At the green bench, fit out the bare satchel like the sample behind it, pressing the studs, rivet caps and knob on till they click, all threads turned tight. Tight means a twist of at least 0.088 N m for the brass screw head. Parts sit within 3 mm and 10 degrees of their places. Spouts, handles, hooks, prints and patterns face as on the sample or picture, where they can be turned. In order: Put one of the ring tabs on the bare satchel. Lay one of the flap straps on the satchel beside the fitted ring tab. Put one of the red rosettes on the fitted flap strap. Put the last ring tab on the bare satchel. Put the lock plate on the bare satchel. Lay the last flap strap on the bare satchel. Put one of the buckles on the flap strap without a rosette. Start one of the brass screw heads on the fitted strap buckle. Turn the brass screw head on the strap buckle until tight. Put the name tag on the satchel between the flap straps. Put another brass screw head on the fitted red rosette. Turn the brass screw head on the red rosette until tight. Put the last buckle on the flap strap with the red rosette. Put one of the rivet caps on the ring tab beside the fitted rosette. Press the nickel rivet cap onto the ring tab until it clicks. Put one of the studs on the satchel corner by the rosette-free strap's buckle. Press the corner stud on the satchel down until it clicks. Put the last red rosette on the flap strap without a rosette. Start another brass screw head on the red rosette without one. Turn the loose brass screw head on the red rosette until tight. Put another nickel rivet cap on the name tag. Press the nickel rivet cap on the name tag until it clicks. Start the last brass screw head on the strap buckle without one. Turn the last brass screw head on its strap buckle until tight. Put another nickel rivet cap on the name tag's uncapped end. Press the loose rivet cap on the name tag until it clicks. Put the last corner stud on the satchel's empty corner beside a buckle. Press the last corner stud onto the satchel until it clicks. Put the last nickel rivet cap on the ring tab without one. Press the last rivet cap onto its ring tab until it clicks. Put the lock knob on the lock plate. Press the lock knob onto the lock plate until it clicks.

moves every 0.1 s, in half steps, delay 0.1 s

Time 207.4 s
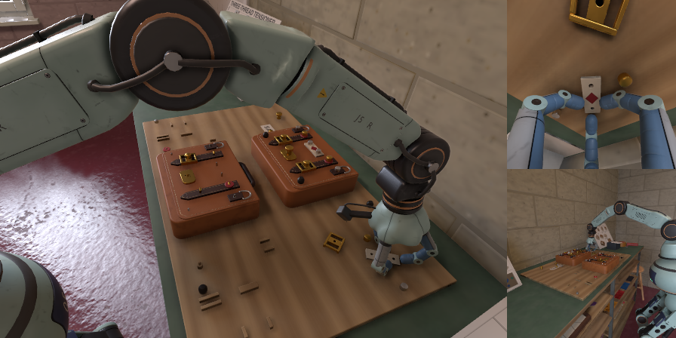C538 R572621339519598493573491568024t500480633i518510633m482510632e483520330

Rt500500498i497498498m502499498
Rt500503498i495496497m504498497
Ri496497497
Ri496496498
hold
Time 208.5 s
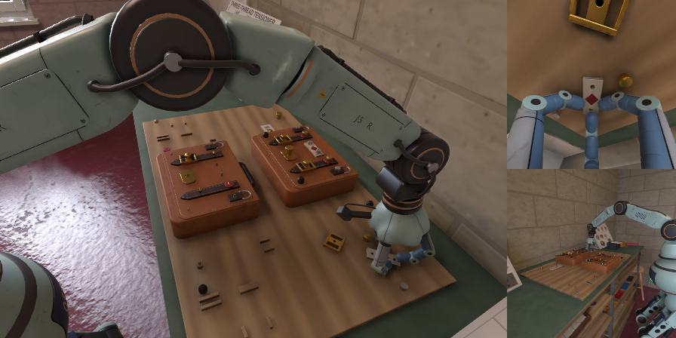C538 R572622339519598493573491568018t500481632i515510632m488507630e483520330

R500496500
R500492500
R500486500
R500482500i498495498
hold
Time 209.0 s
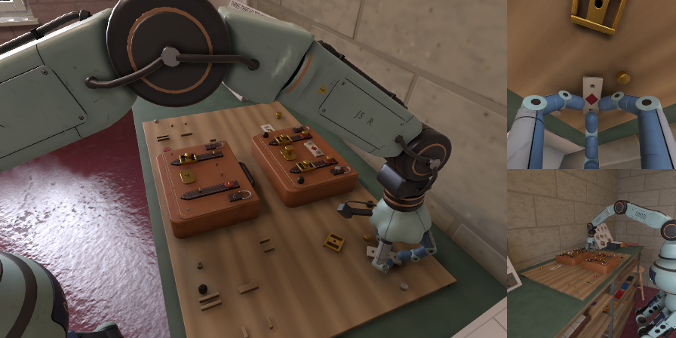C538 R572619339519598493573491568018t500481632i515510632m488507630e483519330

R500496500
hold
Rt500504498
Rt500502499i499497499m499501502
R500492500
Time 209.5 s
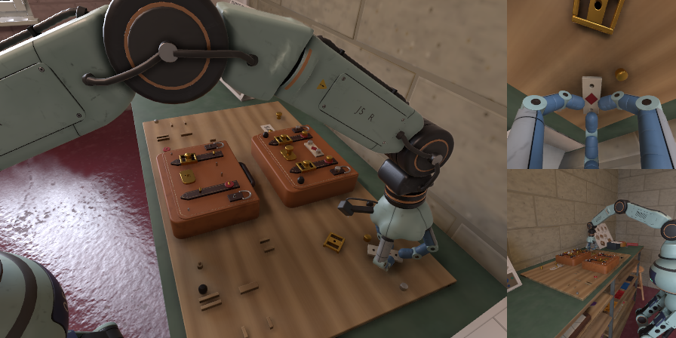C538 R572618339519598493573491568018t500481633i516510632m488507630e483518330

R500480500
R492464504502504501500
R480456511502508501500
R454458524500514500500
R431466537499518502500
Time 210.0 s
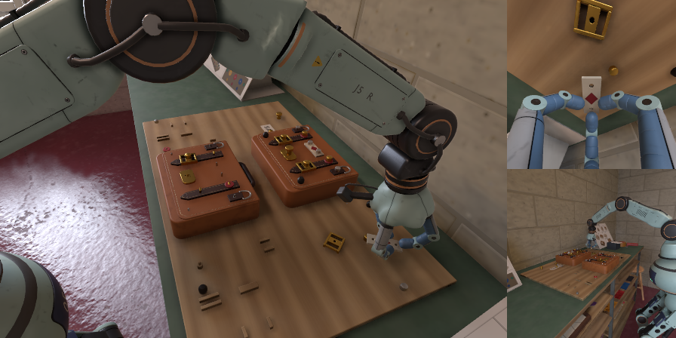C538 R567610341518598493577490564020t500481633i516510633m487508631e478510331

R418476545501522503500
R414486547501524503500
R415490546501526503500t500503498i498496498m501499499
R415490546501524503500i497496498
R415490546501524503500
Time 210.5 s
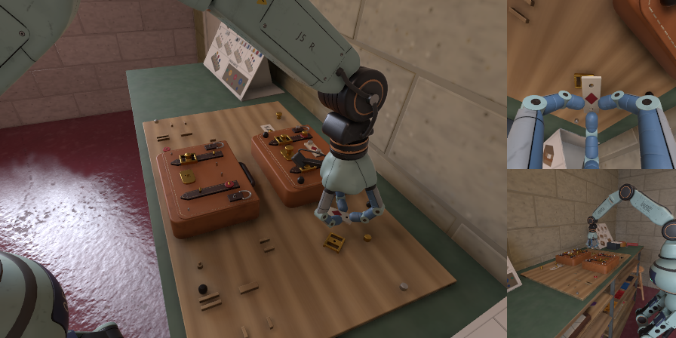C538 R544605354515598490589491545019t500481632i516510633m488507631e465495337

R415490546501524503500t500504498i497495497m501499499
R417490547501526503500
R417490547499526504500t500503498
R417490547502524504500
R415490546502524504500
